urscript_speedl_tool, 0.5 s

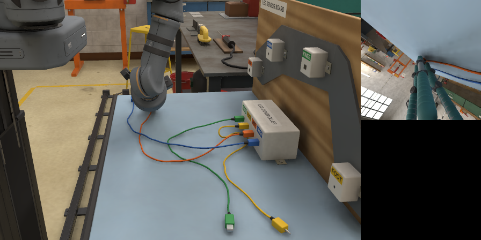R -99 436 1114, -6 54 84, 3 84 -54, 20. Base. Camera 460, 0 40 91, 100 0 0

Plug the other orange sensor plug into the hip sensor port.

speedl(in_tool([0.073, -0.059, -0.028, 0.00, 0.26, 0.17]), a=5)
rq_move(255)
set_base([0.000, 0.000, 0.000])
